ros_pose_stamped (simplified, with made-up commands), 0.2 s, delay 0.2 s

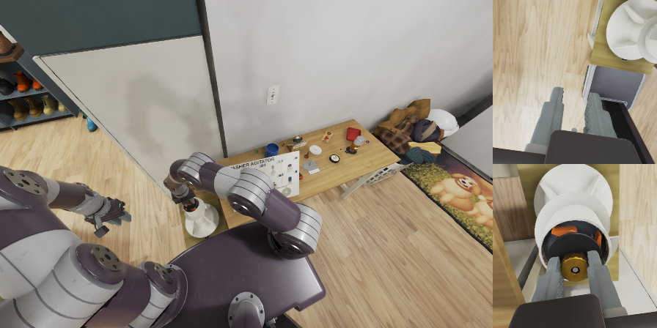R 424 130 136, 0 0 -100, -6 100 0, 28. L 364 354 297, 0 0 -100, 0 -100 0, 26. Base. Camera 9 -23 951, 53 -21 -82, -37 -93 0
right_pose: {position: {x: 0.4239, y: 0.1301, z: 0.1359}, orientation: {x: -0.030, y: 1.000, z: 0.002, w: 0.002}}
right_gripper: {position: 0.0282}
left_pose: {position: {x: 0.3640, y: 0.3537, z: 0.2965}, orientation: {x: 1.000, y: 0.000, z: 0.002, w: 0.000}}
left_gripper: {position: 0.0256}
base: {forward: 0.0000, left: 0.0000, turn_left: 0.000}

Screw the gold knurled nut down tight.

right_pose: {position: {x: 0.4241, y: 0.1293, z: 0.1360}, orientation: {x: 0.389, y: 0.921, z: 0.002, w: 0.000}}
right_gripper: {position: 0.0203}
left_pose: {position: {x: 0.3642, y: 0.3535, z: 0.2966}, orientation: {x: 1.000, y: 0.000, z: 0.002, w: 0.000}}
